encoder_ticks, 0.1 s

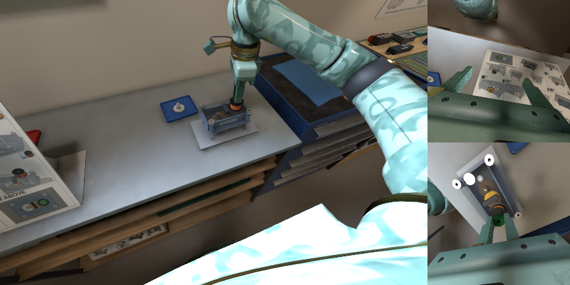R joints 84 44 -60 101 135 -141 -146, 514 -237 959, 0 1 -100, 96 -29 0, 23. L joints 142 69 -104 115 164 -135 97, 402 337 1105, 0 -1 -100, 1 100 -1, 110. Torso joints 257. Base. Head -21 55. Camera 168 -26 1280, 53 -20 -82, -36 -93 0
3000,2544,1366,3202,3587,447,392,23,3668,2833,870,3356,3919,518,3156,110,257,0,0,2048,1809,2676

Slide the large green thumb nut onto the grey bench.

3000,2543,1366,3202,3589,444,384,15,3668,2832,870,3356,3919,518,3156,110,257,0,0,2048,1809,2676
